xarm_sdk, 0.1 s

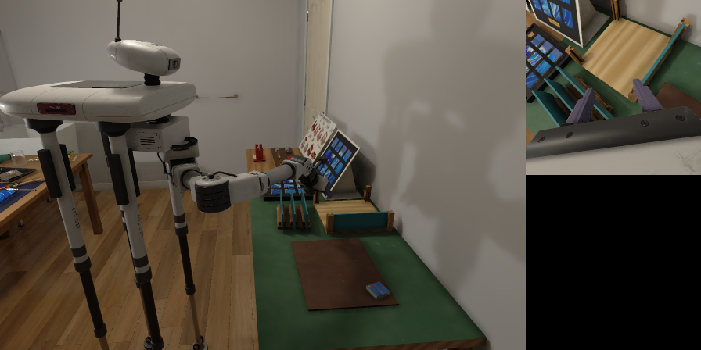R 738 168 174, 31 62 -72, 89 -45 0, 65. Base. Camera 781 -1004 725, -21 90 -38, 97 22 -2
arm.set_servo_cartesian([738.1, 167.6, 174.3, -180.0, -44.3, 63.4])
arm.set_gripper_position(503)
base.move(0.0, 0.0, 0.0)

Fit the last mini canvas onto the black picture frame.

arm.set_servo_cartesian([767.4, 112.5, 176.5, -180.1, -44.3, 59.0])
arm.set_gripper_position(508)
base.move(0.1, 0.0, 0.0)
